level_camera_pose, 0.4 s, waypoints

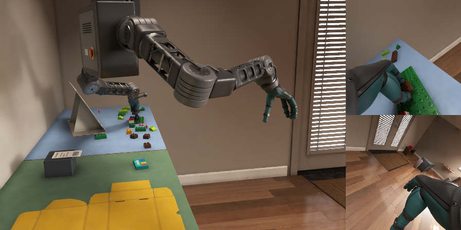R 385 314 1221, 0 100 0, 89 0 45, 96, tips 15 -12 123, 21 106 124, 4 106 125, -13 107 122. L -256 520 2157, 0 100 0, 10 0 -100, 15, tips 17 -26 125, 15 -67 125, 7 -45 63, -10 -43 55. Base. Camera 1334, -1 23 97, 100 3 0
R596579555500600500589500545096t500500500i500500500m500500500r500500500 L436630789500600500510500400015t500500500i500500500m500500500r500500500 B500500500

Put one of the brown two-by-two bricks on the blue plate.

L435631790500600500510500400000t500485496i502514496
